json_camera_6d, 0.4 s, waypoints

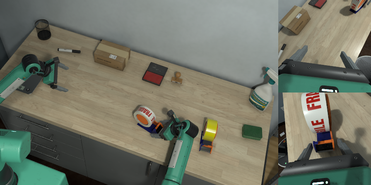R 95 185 1654, -63 8 77, 56 -65 52, 82. L -364 -67 1617, 56 28 78, 6 93 -37, 110. Camera 1475, 6 -58 -81
{"right": {"position": [0.095, 0.185, 1.654], "rotation": [-0.539, -0.758, -0.366, 0.557, -0.647, 0.520], "gripper": 0.082}, "left": {"position": [-0.364, -0.067, 1.617], "rotation": [0.830, -0.253, -0.498, 0.058, 0.925, -0.375], "gripper": 0.110}}

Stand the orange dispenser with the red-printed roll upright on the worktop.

{"right": {"position": [0.127, 0.178, 1.609], "rotation": [-0.540, -0.758, -0.366, 0.557, -0.648, 0.520], "gripper": 0.082}, "left": {"position": [-0.365, -0.067, 1.617], "rotation": [0.829, -0.254, -0.498, 0.058, 0.925, -0.375], "gripper": 0.110}}
